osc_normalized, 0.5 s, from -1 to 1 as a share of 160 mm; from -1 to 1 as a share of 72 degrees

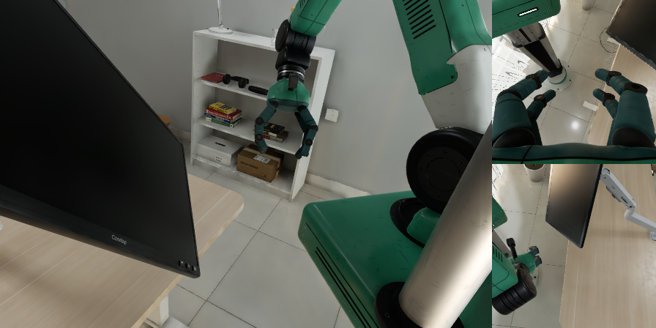R 353 131 1098, -56 24 -79, 37 93 1, 71, tips 18 -47 147, 18 40 147, -18 40 147, -18 -40 147. Camera -193 422 1410, 80 -31 -51, -30 -95 10

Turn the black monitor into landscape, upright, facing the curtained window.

[-0.232, 0.235, -0.288, 0.075, 0.354, -0.225, 0.33, 0.000, 0.052, -0.006, 0.000, -0.060, -0.007, 0.000, -0.060, -0.007, 0.000, 0.060, -0.007]
